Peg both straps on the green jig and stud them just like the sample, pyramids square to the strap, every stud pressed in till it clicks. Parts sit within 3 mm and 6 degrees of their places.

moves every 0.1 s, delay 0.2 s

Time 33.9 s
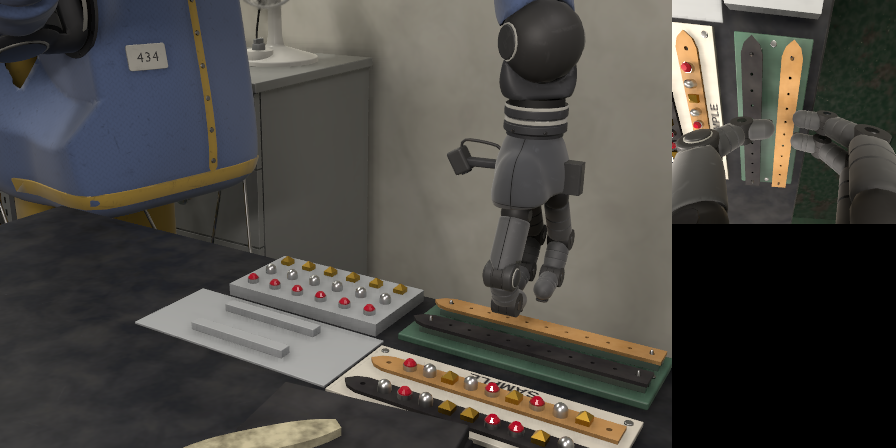C519 R545586446500600500551500586019t500477659i515519660m485519660e441466456

R462499520500493501500t500500499e470495489
R462499519501493501500t500502498i500497499m500497499e471495490
R466500518501494501500t500501500i500499500m500499500
R472500515501495500500t500503499i500498499m500498499
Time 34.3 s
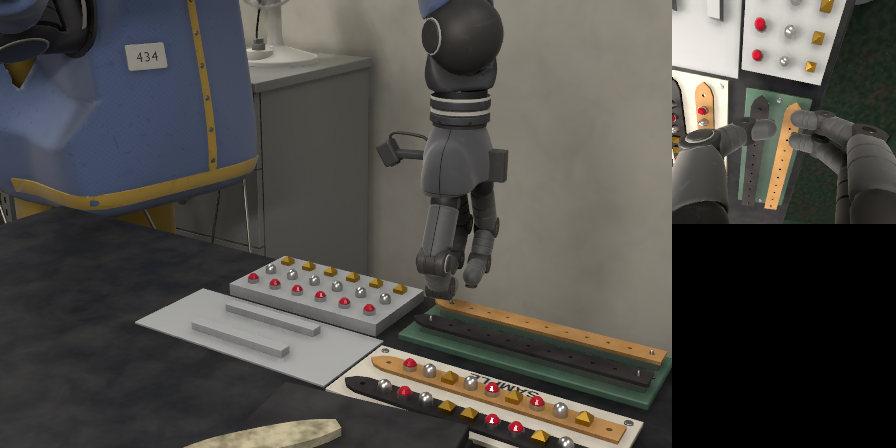C519 R528586454500600499542500591015t500480658i515517660m485517660e426461451

R480502511501496501500t500501501i500502501m500501501
R486504508500498501500
R491504506500499501500
R494502504m500501500
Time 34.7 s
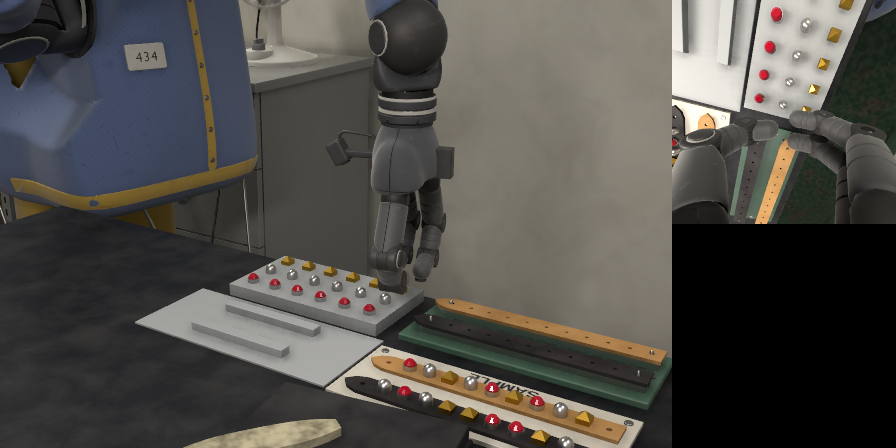C519 R516587460500600500536500593012t500482658i515516660m485516660e415460448

R497501502500499500500
hold
hold
hold
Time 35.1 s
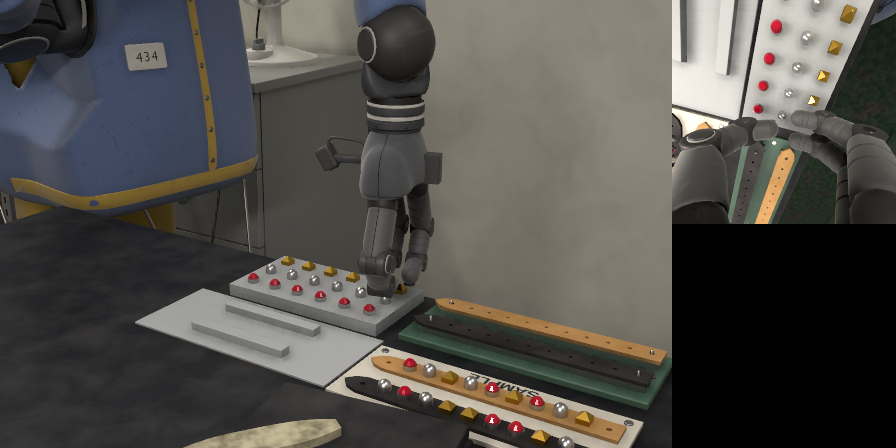C519 R514589461500600500535500594013t500481659i515517660m485517660e413460447

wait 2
R500501501
R499504500500501500500
R499506500
R500506500
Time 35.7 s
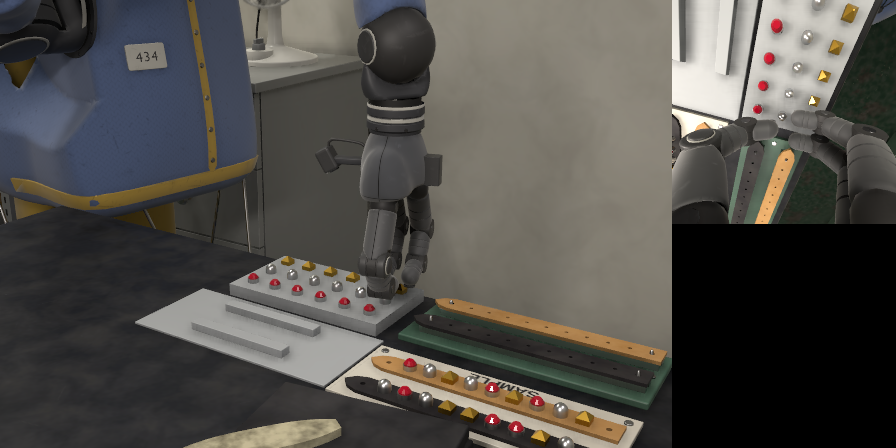C519 R514589461500600500535500594013t500481659i515517660m485517660e414461447

R500503501
R500500501
hold
Rt500504500i500495500m500496500
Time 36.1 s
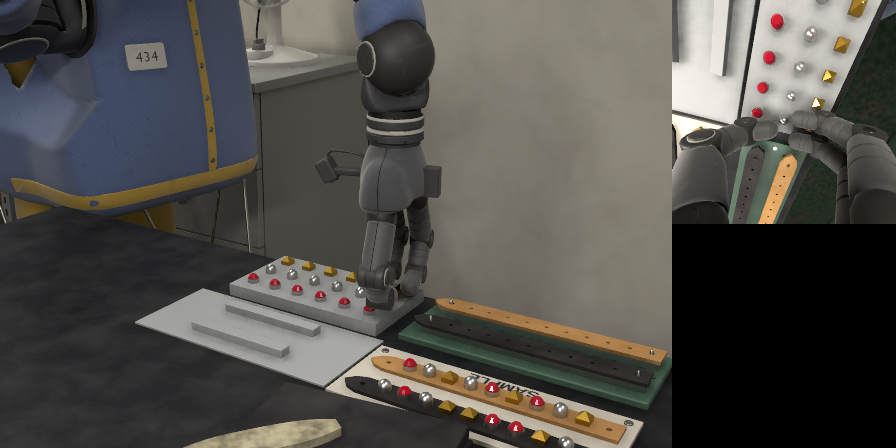C519 R514592460500600500535500593013t500481659i515517660m485517660e414462446

Rt500505500m500495500
Rt500505500i500494500m500495500
Rt500504500i500494500m500495500
Rt500499500i500499500m500495500
Rm500495500
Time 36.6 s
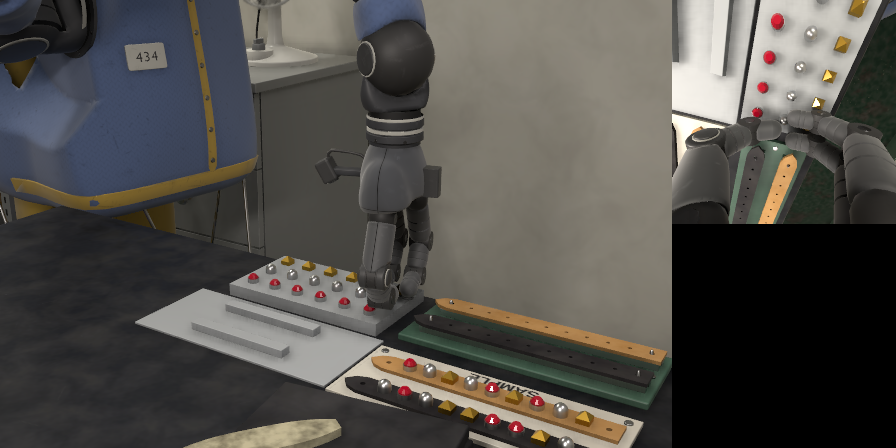C519 R514592460500600500535500593004t500486659i515513661m485512660e414462446

Rt500501498i500497498m500500499
Rt500503498i500497498m500501499
Ri500496498m500501499
hold
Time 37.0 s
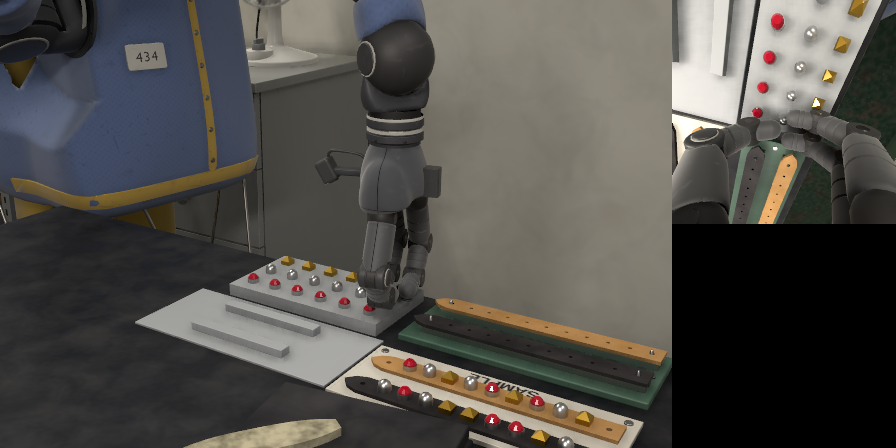C519 R514592460500600500535500593003t500485659i515512661m485508660e414462446

hold
R500495502e501497502
R500490501
R501486500
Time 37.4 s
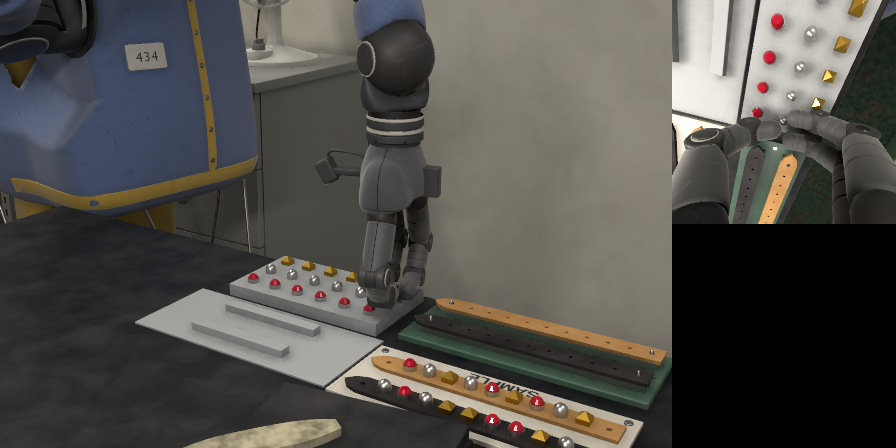C519 R514592460500600500535500593003t500485659i515512661m485509659e414462446

R502485498
R507486493500503500500
R513489487500506500500
R521494479500510501500
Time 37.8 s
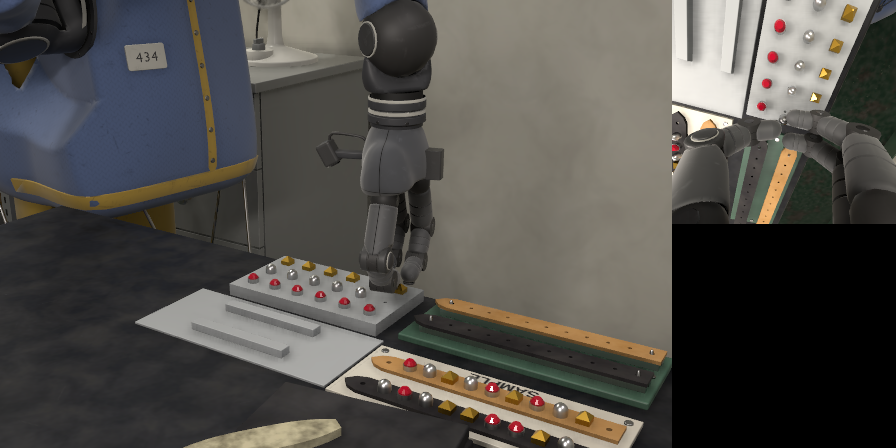C519 R515586459500600500536500593003t500485659i515512661m485509659e413459447

R526498472500513500500e523508504
R524500474500512500500
R518500481499509500500
R513501487499506499500
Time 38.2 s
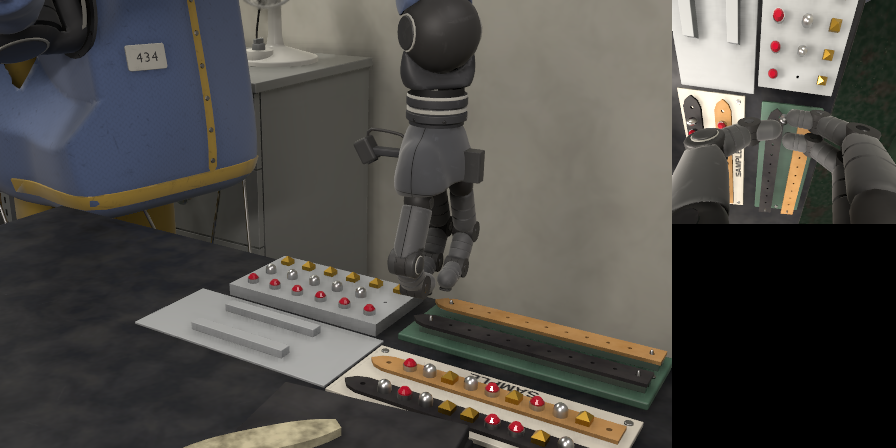C519 R524585449500600501551499586003t500485659i515512661m485509659e420461449

R509501491499504499500
R505501495499503500500
R503500498
R501499500
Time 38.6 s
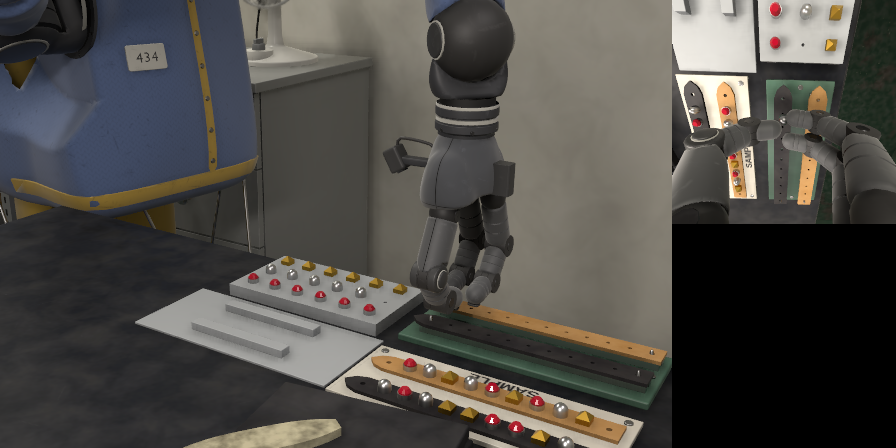C519 R530586443500600501558500581003t500485659i515512661m485509659e425464450

hold
hold
R500499501
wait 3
R499501502
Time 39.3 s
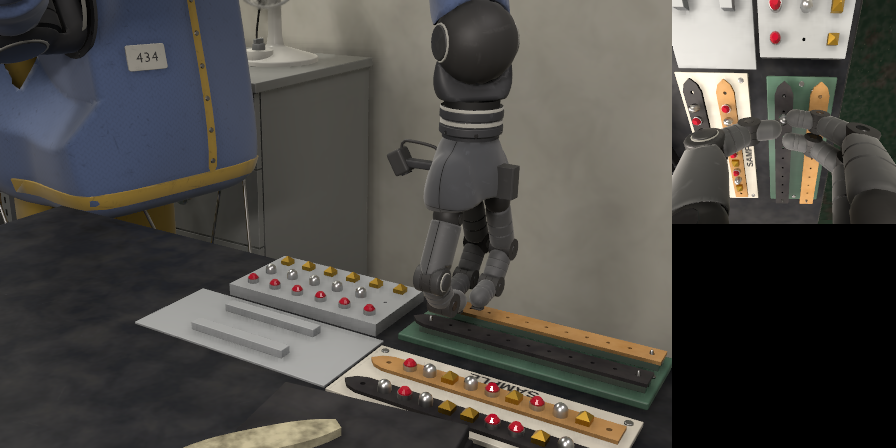C519 R530586442500600500559500581003t500485659i515512661m485509659e426464450

R498504502
R498505502
R499504501
R500503501
R500502501
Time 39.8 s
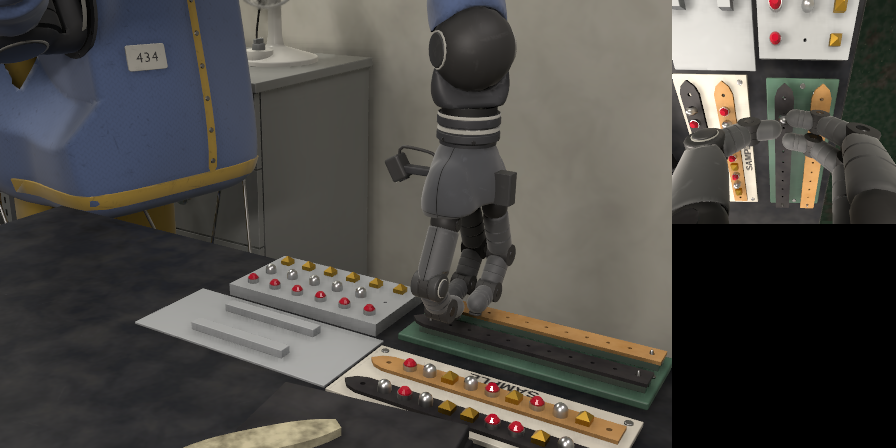C519 R530588442500600500559500581003t500485659i515512661m485509659e426465449

R500502502
hold
hold
R500499501
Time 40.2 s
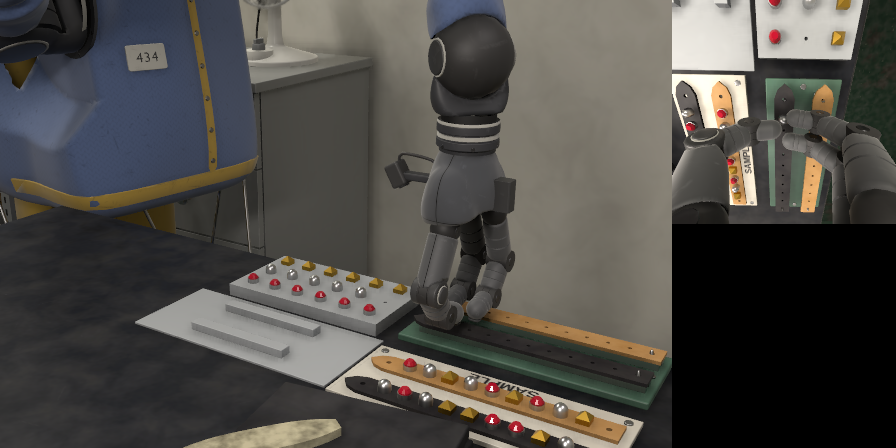C519 R530590442500600500559500581003t500485658i515512661m485509659e426466449

hold
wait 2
Rt500502500i500498499
Rt500499500i500499500
Rt500498500i500502500m500502500
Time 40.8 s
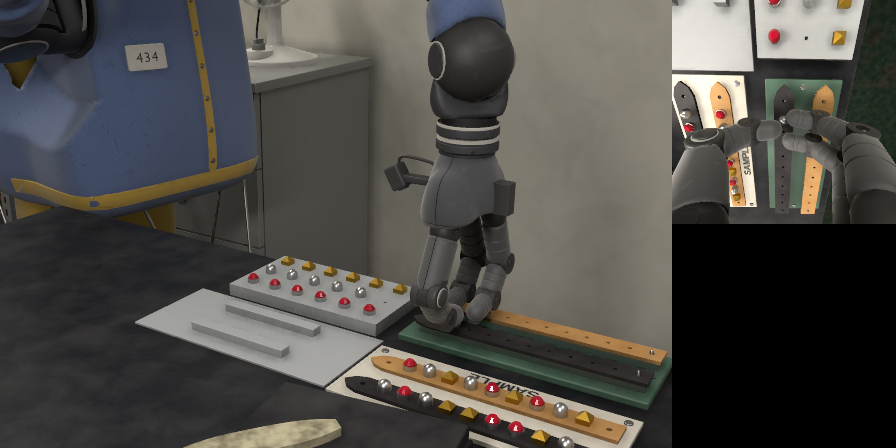C519 R530590442500600500559500581003t500485658i515512661m485509659e426466449

Rt500497500i500503500m500503500
Rt500496500i500506500m500507500
Rt500498500
Rm500505501
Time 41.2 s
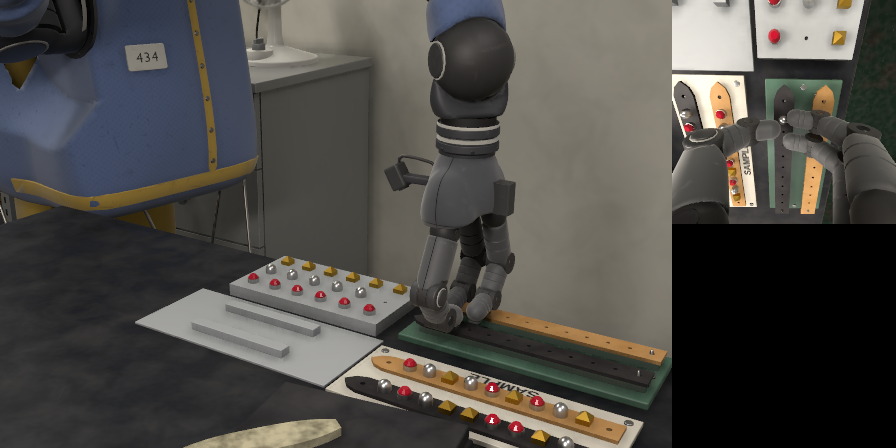C519 R530590442500600500559500581006t500484659i515513661m485510659e426466449

Ri500501499
R500497501
R499493502
R500491506
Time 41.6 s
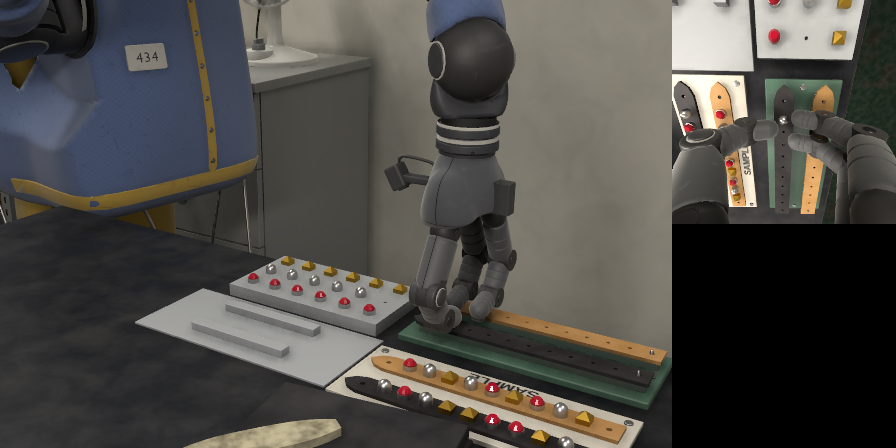C519 R530590442500600500559500581013t500482659i515518661m485516660e426466449

R501493511e502497502
R501498511e503499502
R501502507
R499509502
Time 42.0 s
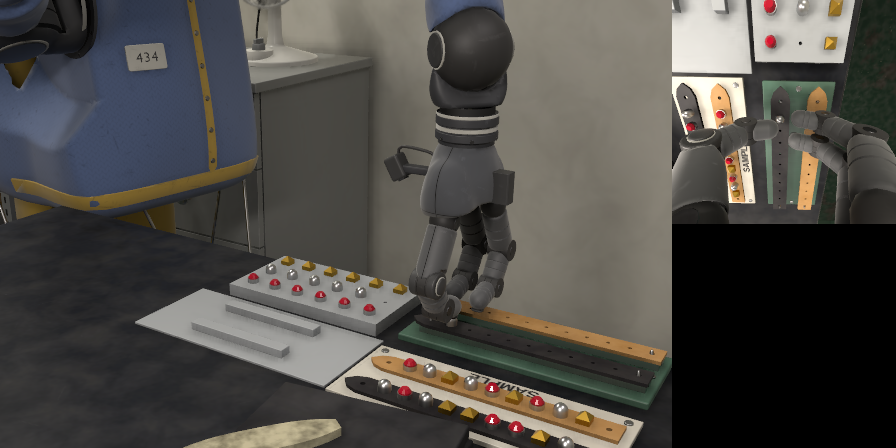C519 R530588444500600500559500581013t500482659i515517660m485517660e426465449

R496515497
R496516496
R497513498t500496505
Rt500493508
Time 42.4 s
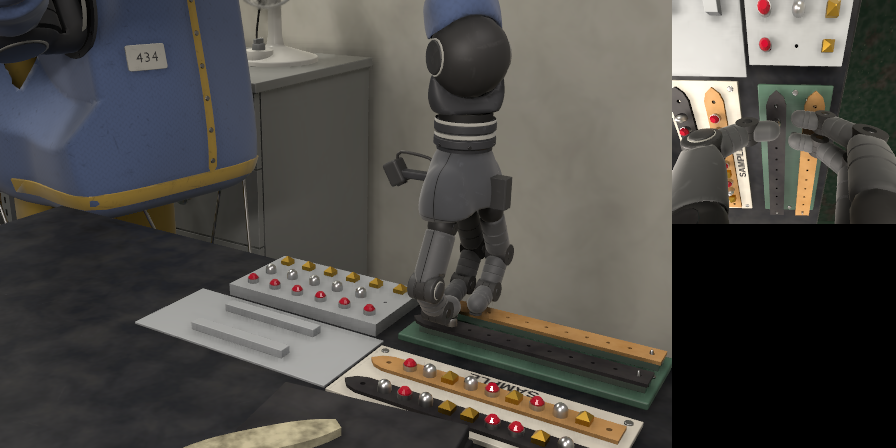C519 R529590445500600500559500581009t500485654i515517660m485517660e426466449

Rt500491510
Rt500489512
R501503503t500488513
R503493507t500486514
R502488508t500487512
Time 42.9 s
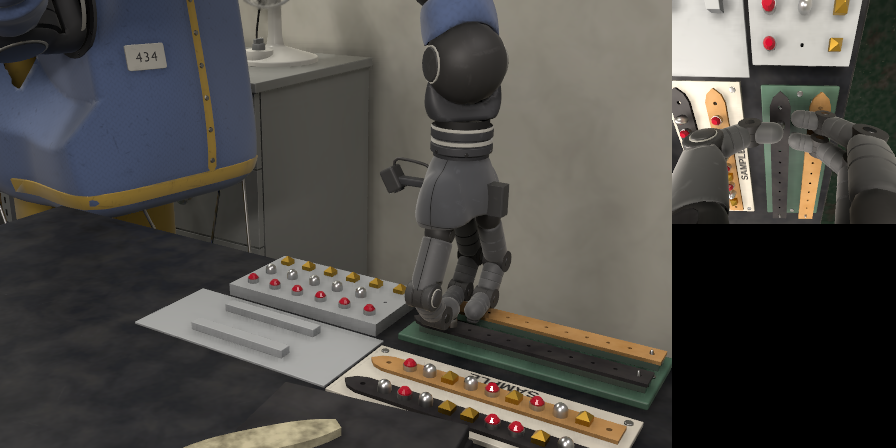C519 R529591444500600500559500581007t500487651i515517660m485517660e426467448

R497488505t500489508e496493501
R491490504500499500500
R486493506500496500500t500502498
R479497508500492500500t500507494
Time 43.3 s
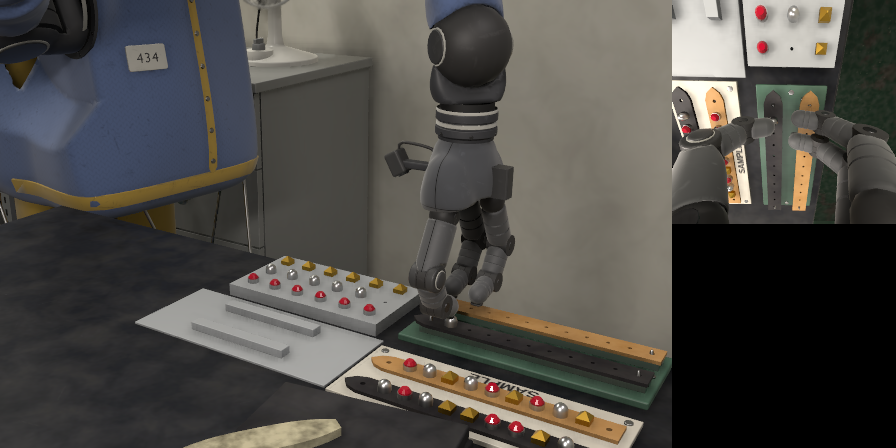C519 R529587446499600500559500581020t500475665i515517660m485517660e426464450

R471498510500489500500t500508493
R469499511500488500500
R474500510500489500500e480496496
R481503508500492500500
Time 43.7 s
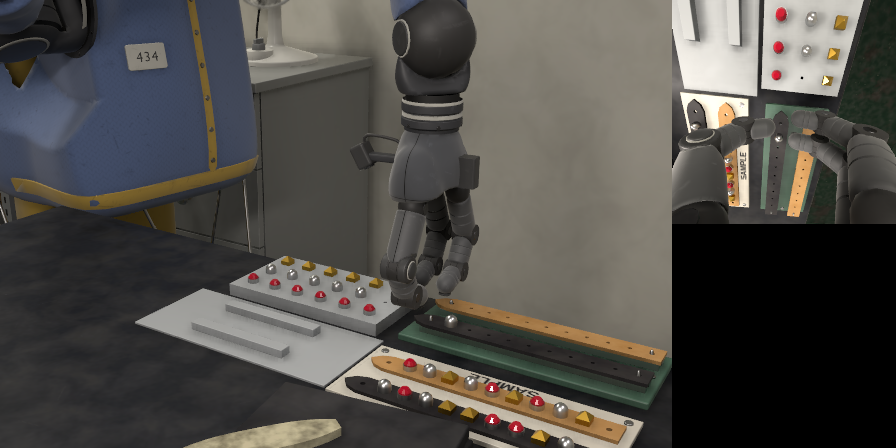C519 R520586449500600500549500587016t500479661i515517660m485517660e417461447

R486504506501494501500
R490504504501496501500
R495503503
R498501502
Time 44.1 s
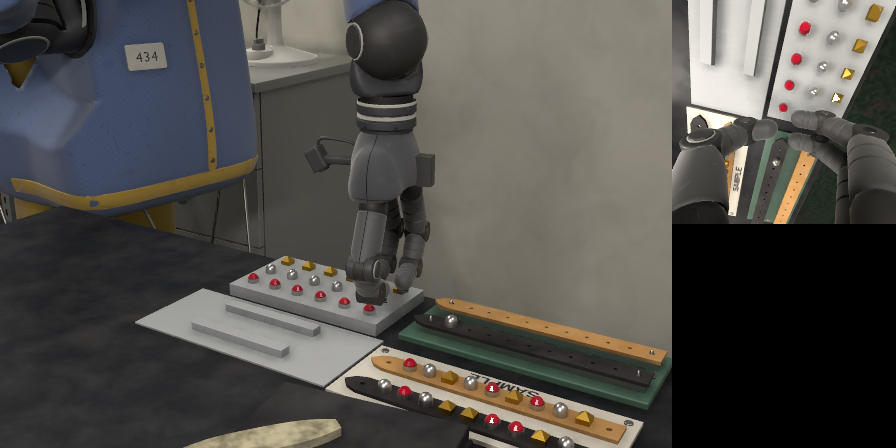C519 R511587453500600500537500593014t500481659i515517660m485517660e409460446

R499500501
hold
hold
hold
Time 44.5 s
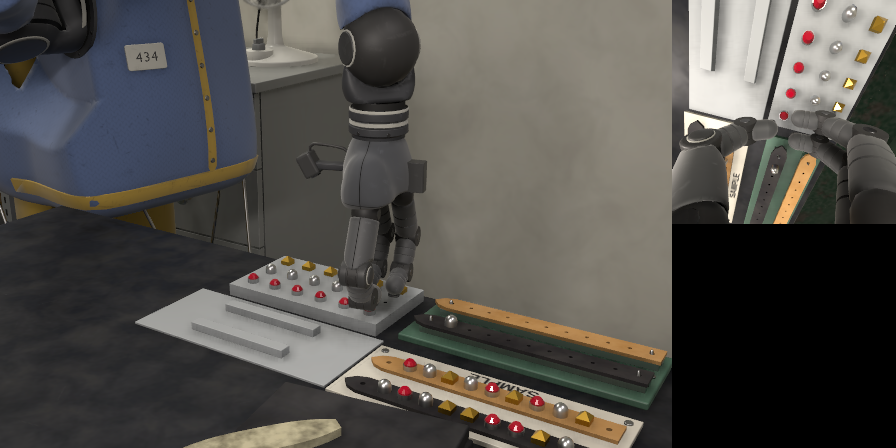C519 R509589453500600500536500593014t500481659i515517660m485517660e408461445

hold
R500501501500499500500
R499505501
R499507501
R500506501
R500503502
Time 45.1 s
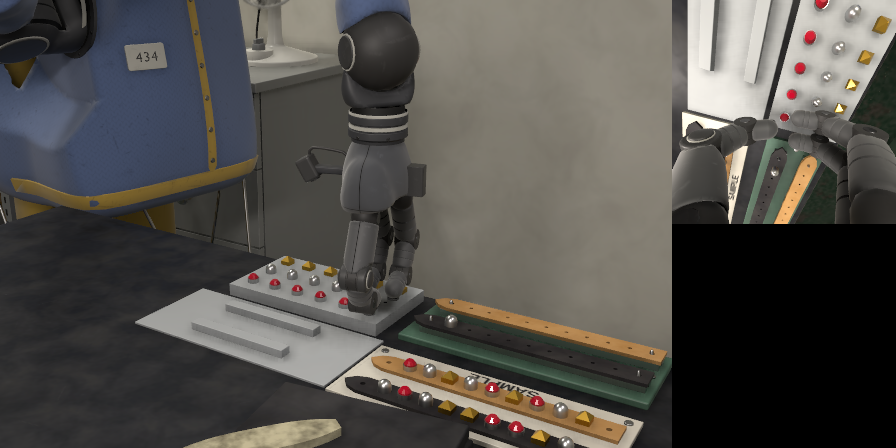C519 R509590453500600501535500594014t500481659i515517660m485517660e408461445

hold
R500499501
Rt500503500i500496500m500496500
Rt500504500i500495500m500495500
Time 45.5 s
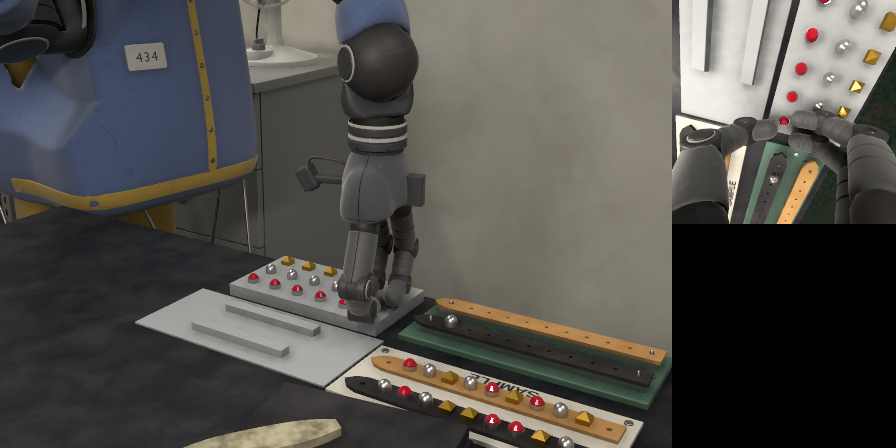C519 R509592453500600501535500594014t500481659i515517660m485517660e408463444

Rt500504500m500495500
Rt500504500i500495500m500495500
Rt500504500i500495500m500495500
Rt500499500i500500499m500495500
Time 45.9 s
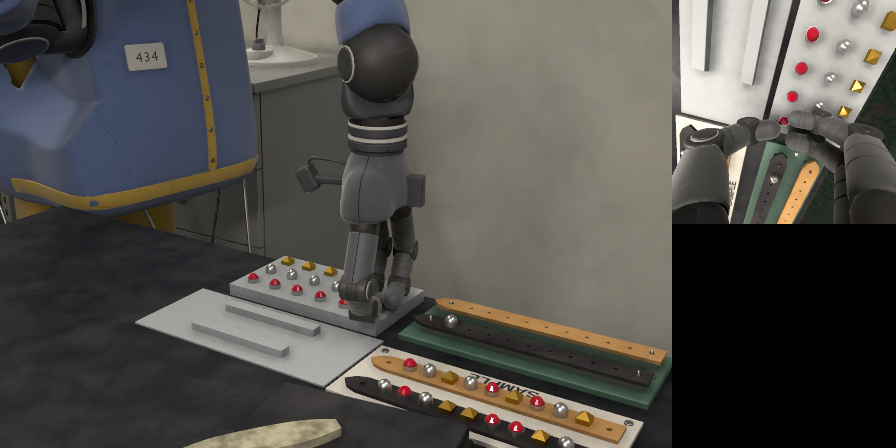C519 R509592453500600501535500594006t500485659i515513660m485512660e408463444

Rt500501498i500498498m500500499
Rt500502497m500501499
Rt500504498i500497499m500500499
Rt500503499
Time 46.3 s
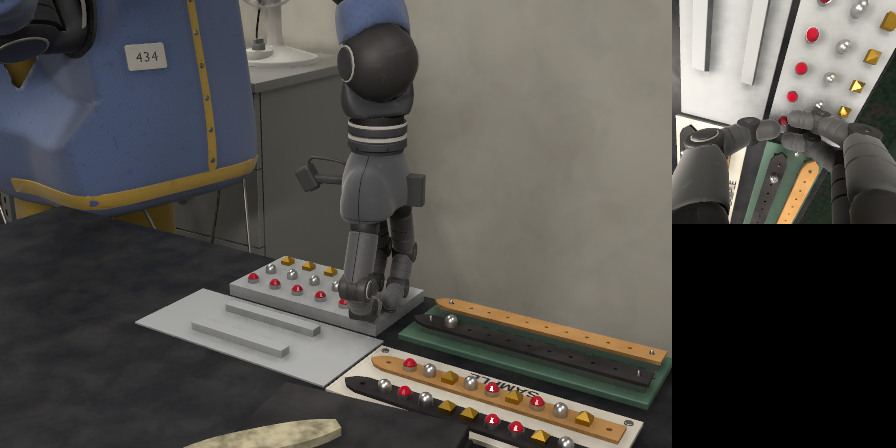C519 R509592453500600501535500594003t500485659i515513660m485508660e408463444

Ri500496499
hold
hold
R500495501
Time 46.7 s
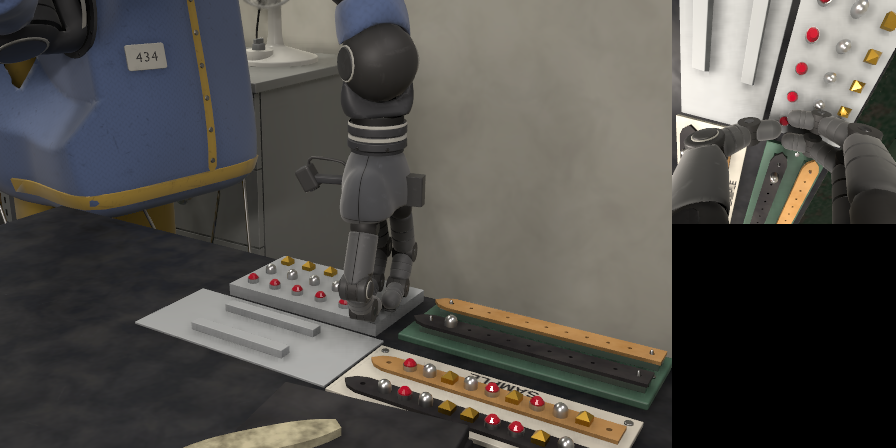C519 R509592453500600501535500594003t500485659i515513661m485508659e408463444

R500491501
R501487501
R504484500e502492504
R511486495499503500500e509494505
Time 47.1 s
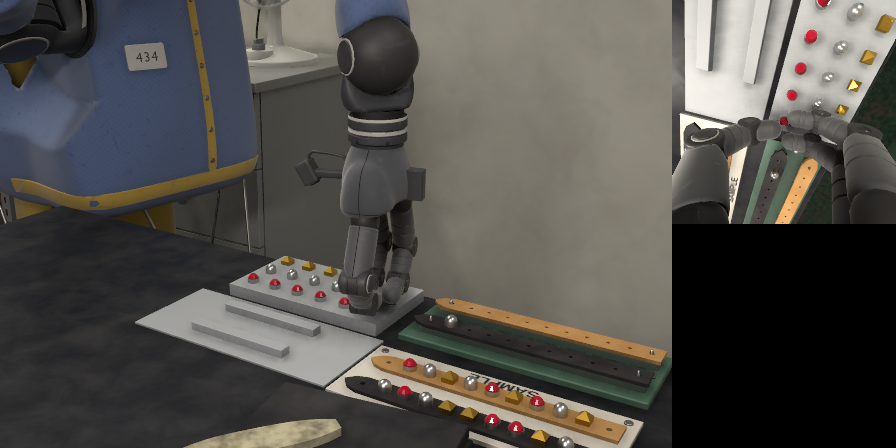C519 R509591453500600501535499594003t500485659i515513661m485508659e408462445

R520489490499506500500e517500505
R532495484500510500500e529507506
R541498479500513500500e537511507
R538499481500512500500e535512506
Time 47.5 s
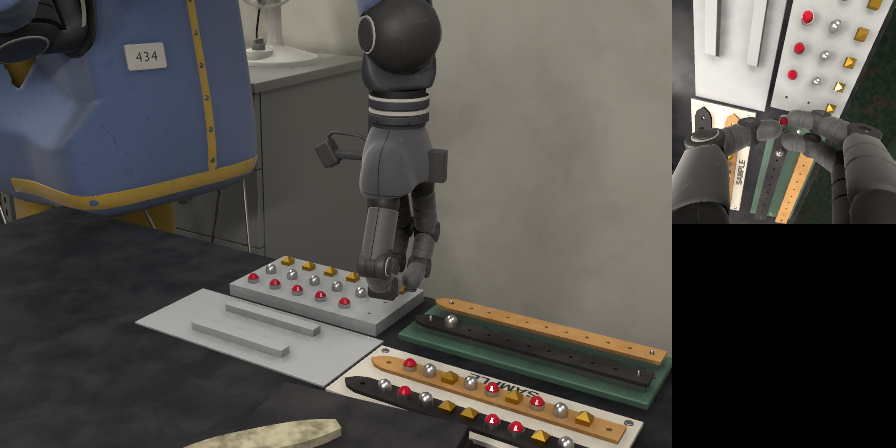C519 R516585449500600500541500591003t500485659i515513661m485508659e411459447

R529500485500509500500e528511505
R520501490499507499500
R513502494499505499500
R509500496
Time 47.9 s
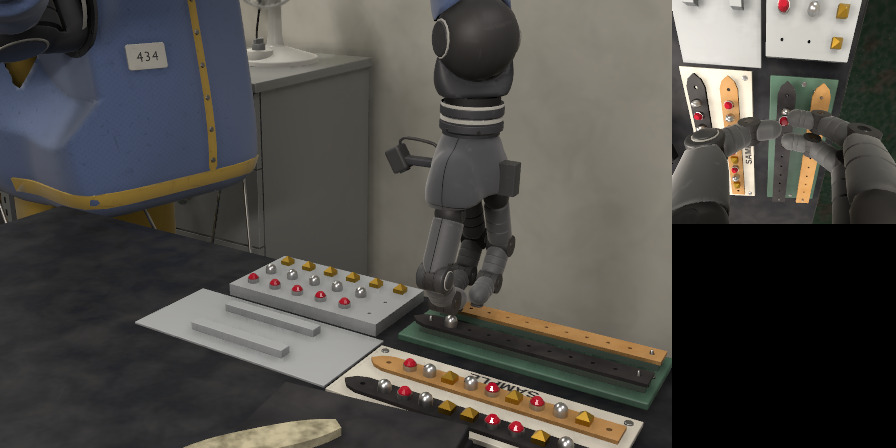C519 R531585441499600501555499583003t500485659i515513661m485508659e426463450

R505500498499501500500
R502500500499501500500
hold
hold
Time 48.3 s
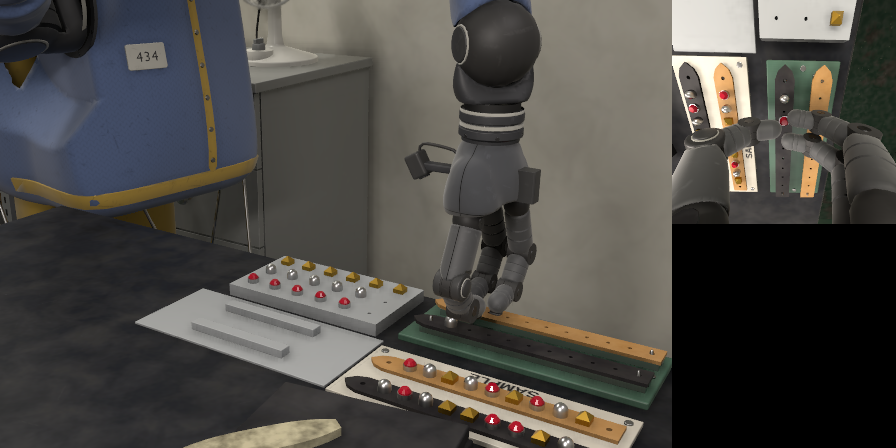C519 R535586439500600500558500581003t500485659i515513661m485508659e430465451

hold
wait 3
R498502502
R496505503
R497505502
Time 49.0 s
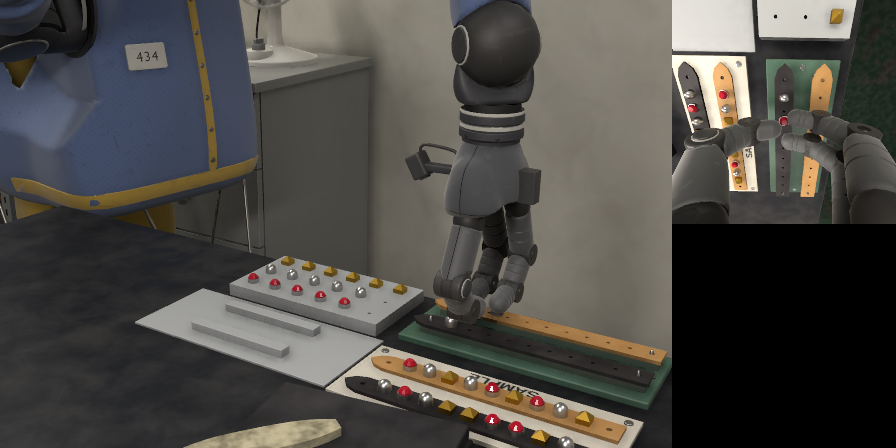C519 R535587439500600500559500581003t500485659i515513661m485508659e430465451

R499504501i500495497
R500503501
R500502501
R500501501
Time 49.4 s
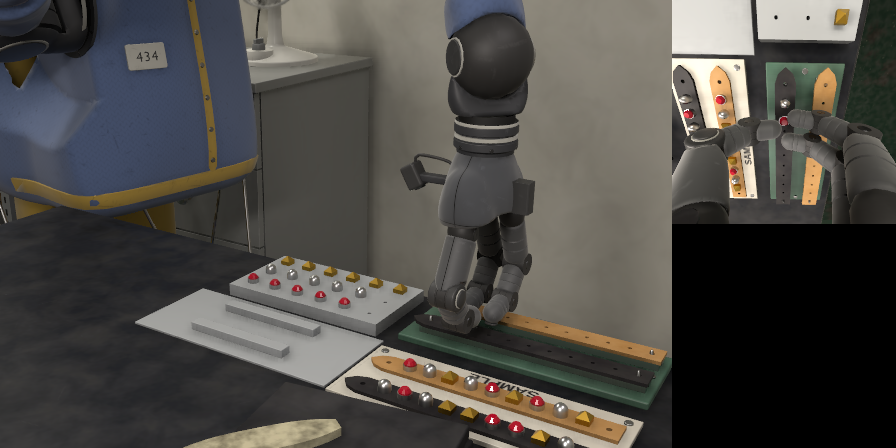C519 R534589439500600500559500581003t500485659i515513661m485508659e430467450

R500501501
hold
hold
hold
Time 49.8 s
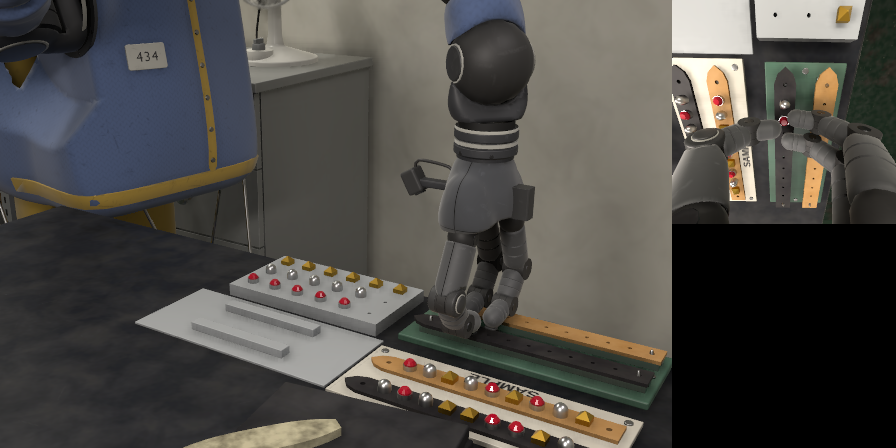C519 R534590439500600500559500581003t500485659i515513660m485508659e430467450

Rt500501500i500498499
Rt500500501i500499500
Rt500498500i500502500m500502500
Rt500497500i500503500m500503500
Rt500495499i500505500m500505500
Rt500497500i500503500m500507501
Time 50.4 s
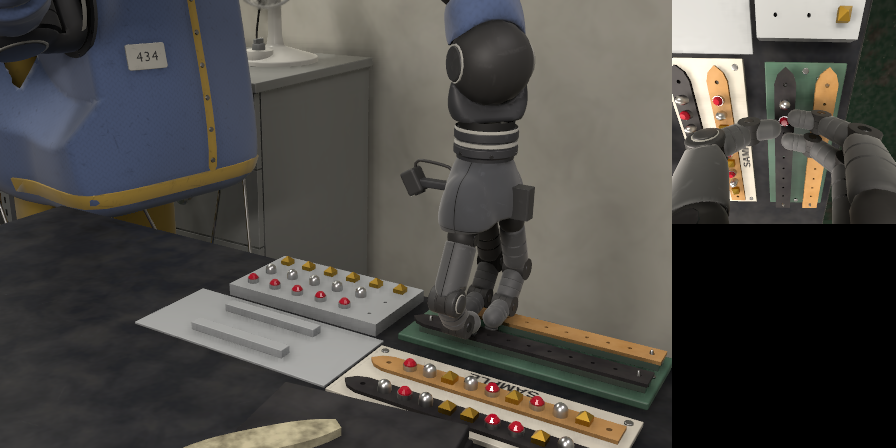C519 R534591439500600500559500581004t500484659i515514660m485509659e430467450

Rm500506501
hold
R500497502t500501499
R500493502m500501500
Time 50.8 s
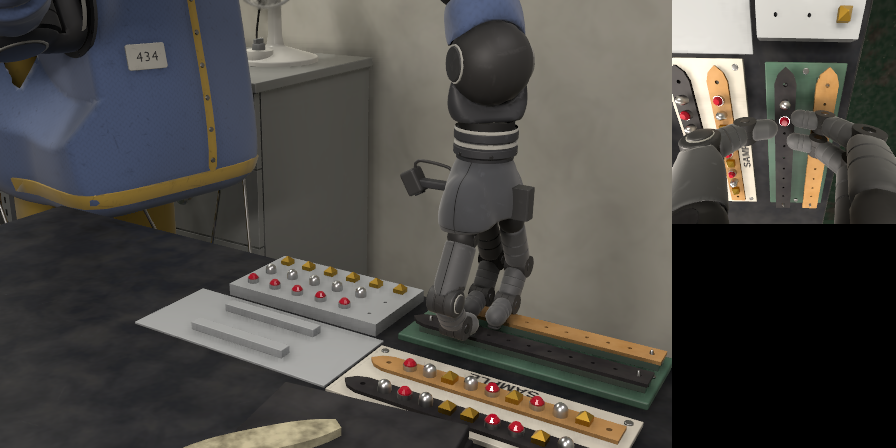C519 R534591439500600500559500581013t500481659i515517661m485515660e430467450

R501491507
R504493514
R505498515
R503504509
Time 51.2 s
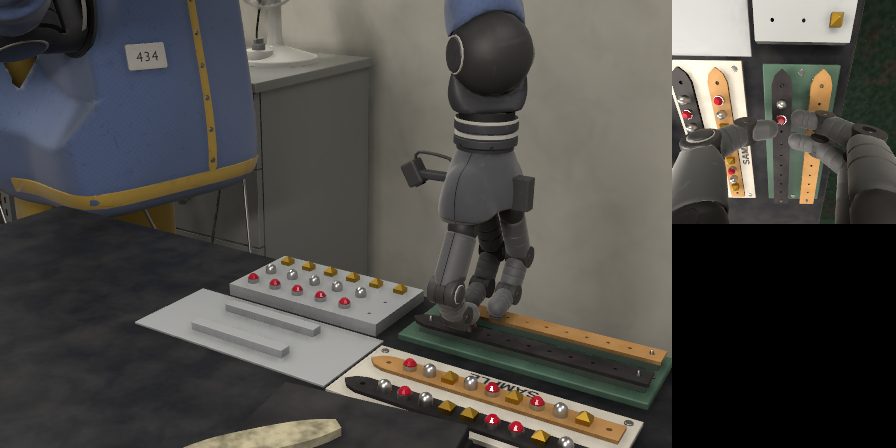C519 R534588441500600500559500581013t500481658i515517661m485517660e430466450

R499510502e503506499
R496515497
R496516497t500498503
R497514499
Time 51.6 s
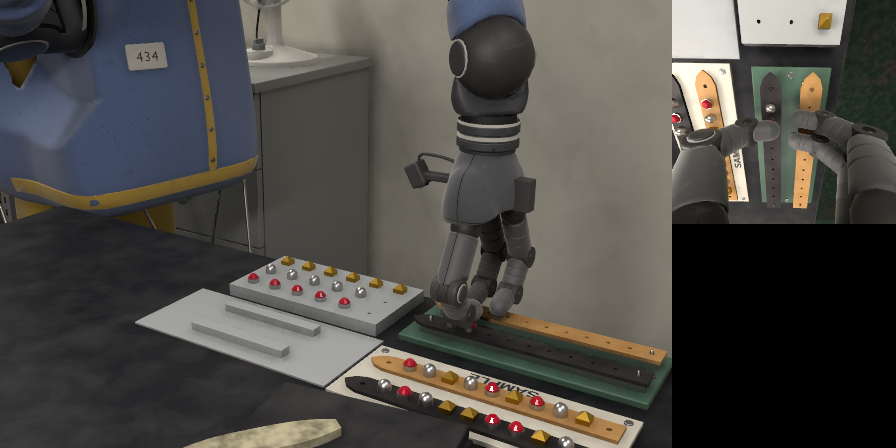C519 R535590443500600500559500581010t500484655i515517661m485517660e431467451

Rt500493509
Rt500491511
Rt500490512
Rt500488513
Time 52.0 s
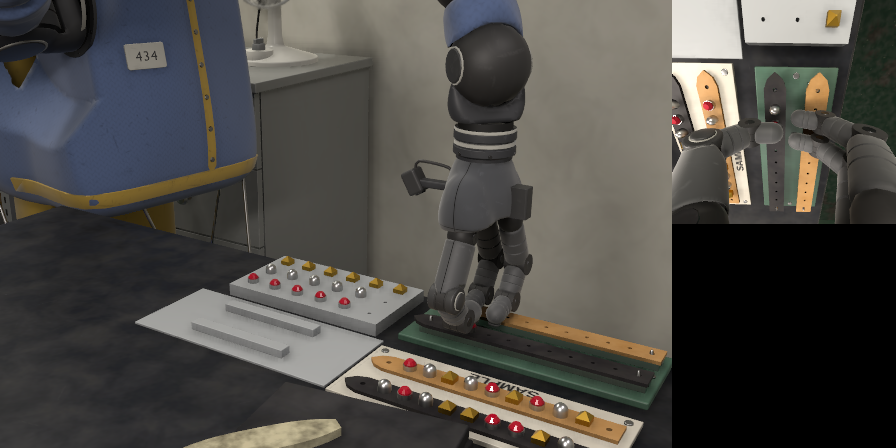C519 R534592443500600499559501581007t500487651i515517661m485517660e431468450

R500508502t500487514
R502498506t500486515
R503490508t500485514
R499489507t500487510
R493490506t500490506
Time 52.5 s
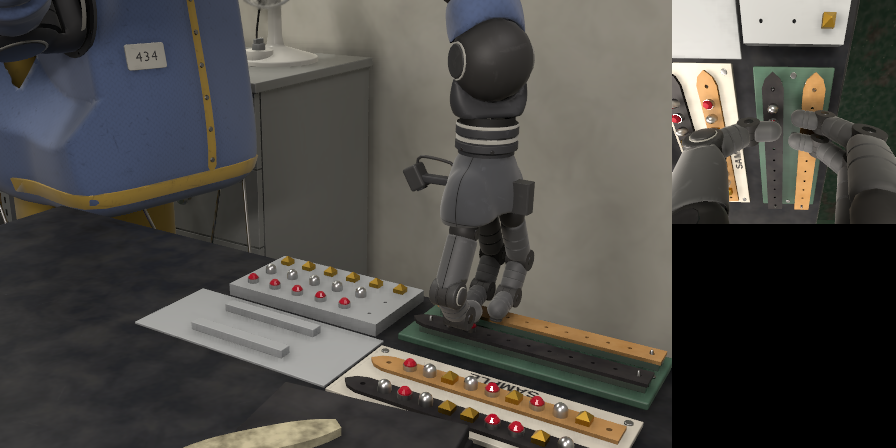C519 R535590444500600499559501581011t500484657i515517661m485517660e432467451

R487493509501497500500t500495502
R482496514500495500500t500505495e485495496
R474498520500493500500t500509492e478493494
R467498525500490500500t500509493e473493493
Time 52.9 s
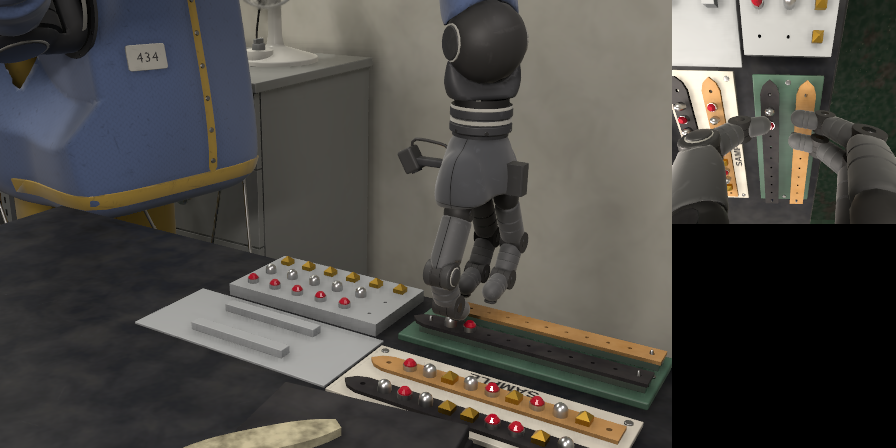C519 R532586446500600500557500582023t500471667i515517661m485517660e428464450

R464498526500490500500t500505496e471495492
R466499524501491500500e474496493
R472501520501492501500
R479502516501494501500
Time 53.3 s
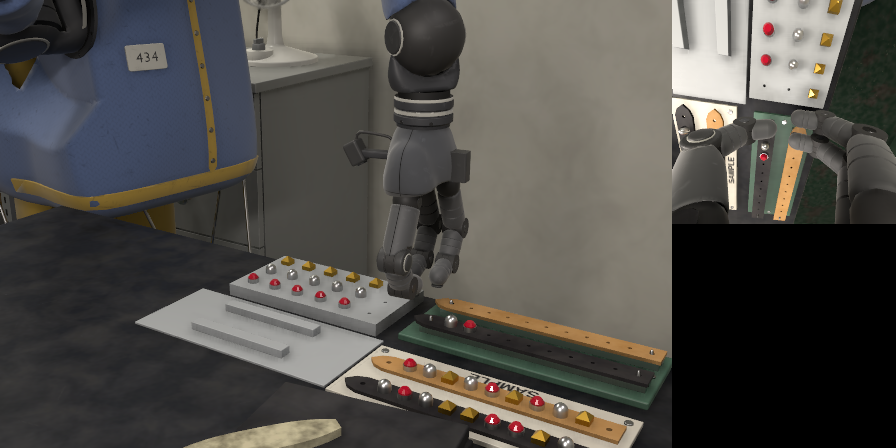C519 R519586456500600499546500589014t500481659i515517661m485517660e416460448

R486503512500495501500
R490503508
R494502506500498500500
R497501504501499500500
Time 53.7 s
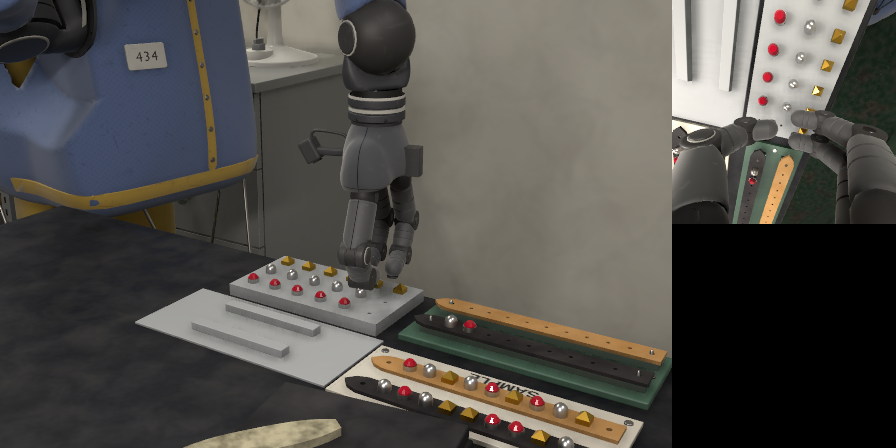C519 R509587463500600500537500593013t500481659i515517661m485517660e409459446

R498500502
hold
hold
hold
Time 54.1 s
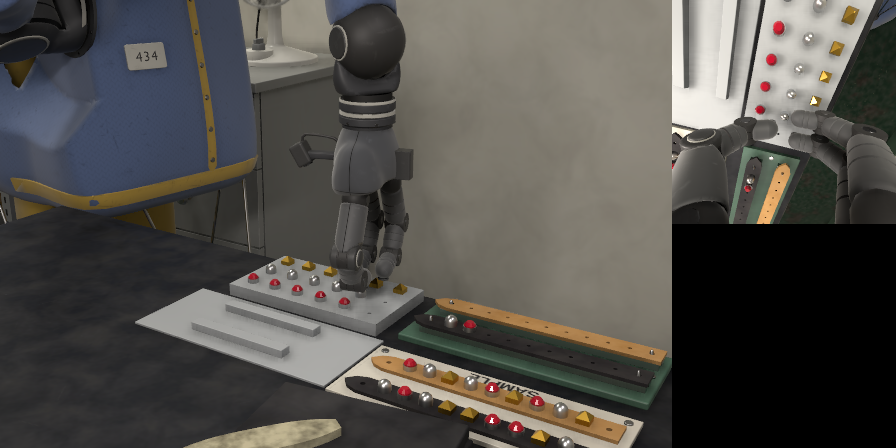C519 R507589465500600500535500594013t500481659i515517661m485517660e407460445

hold
R501502501
R501505502
R500507502
R500506501
R500503501
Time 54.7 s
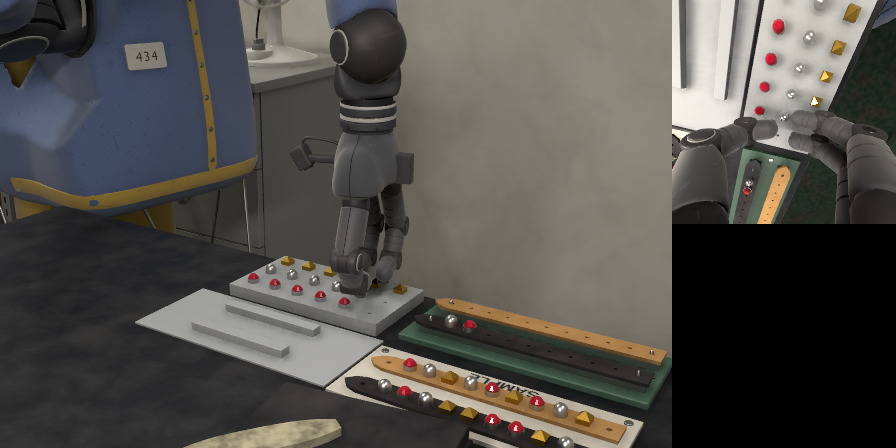C519 R507590465500600501535500594013t500481659i515517661m485517660e408461445

hold
Rt500504500i500495500m500496500
Rm500495500
R500499501t500504500i500494500
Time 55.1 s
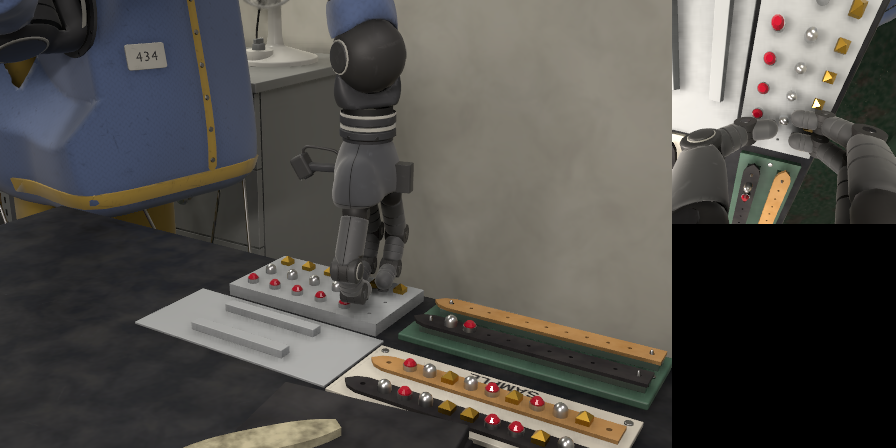C519 R507592465500600501535500594013t500481659i515517661m485517660e409462445

Rt500504500i500494500m500495500
Rt500504500i500494500m500495500
Rt500499499i500499499m500495500
Rt500501498i500497497m500500499
